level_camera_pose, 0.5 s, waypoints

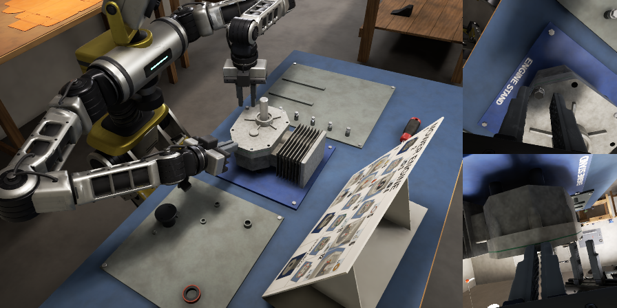R -48 643 713, 60 37 70, -76 0 65, 5. L -2 623 874, 0 100 0, 99 0 -16, 24. Base. Camera 1577, -5 68 73, 100 7 0
R488661428560537570424500565005 L500656469500600500599500484024 B500500500

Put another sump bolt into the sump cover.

R488661429560538571424500565007 L506654474500600500583500556024
